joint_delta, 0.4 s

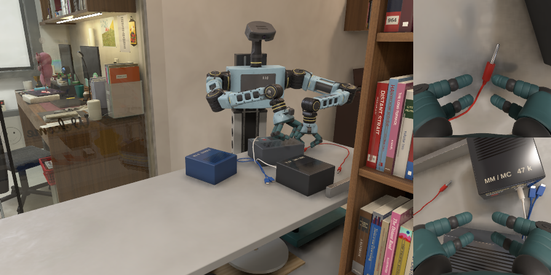R joints 76 9 -65 68 61 -79 127, 622 27 129, 35 28 -89, 30 -94 -17, 26, tips 19 -21 109, 19 21 109, -19 21 109, -19 -21 109. L joints 67 57 -81 120 -105 88 -48, 398 194 11, 0 0 -100, -36 -93 0, 26, tips 19 21 109, 19 -21 109, -19 -21 109, -19 21 109. Torso joints 625. Base. Camera 1893 -429 559, -95 7 -30, 8 100 -2

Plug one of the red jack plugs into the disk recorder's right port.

R500500500500500500500499t500500500i500500500m500500500r500500501 L501490488498491496366500t500500500i500500500m500500500r500500500 B500500500
